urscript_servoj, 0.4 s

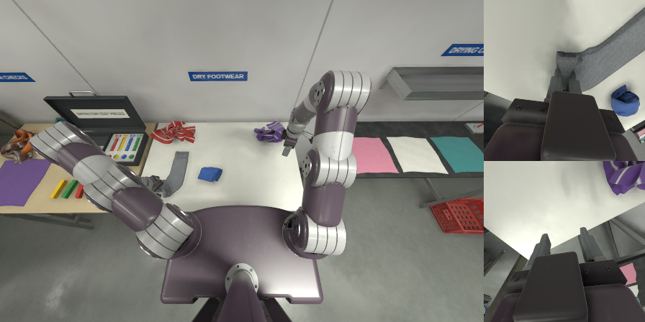R joints 5 50 -12 113 0 28 -75, 470 -226 1013, 1 0 -100, 94 -35 1, 60. L joints 53 67 -8 124 -78 -17 65, 308 414 880, 24 -16 -96, 63 -73 28, 15. Torso joints 829. Base. Head 0 60. Camera 9 1 1688, 50 0 -87, 0 -100 0
servoj([0.0923, 0.8769, -0.2103, 1.9718, 0.0002, 0.4925, -1.3101]) # right
rq_move(92) # right
servoj([0.9326, 1.1716, -0.1428, 2.1574, -1.3556, -0.2982, 1.1381]) # left
rq_move(214) # left
set_torso([0.829])
set_base([0.000, 0.000, 0.0000])
set_head([0.0003, 1.0477])

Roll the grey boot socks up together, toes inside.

servoj([0.0924, 0.8771, -0.2105, 1.9710, 0.0001, 0.4934, -1.3101]) # right
servoj([0.9893, 1.2041, -0.1563, 2.1293, -1.5554, -0.3985, 1.2855]) # left
rq_move(241) # left
set_base([0.000, 0.000, 0.0001])
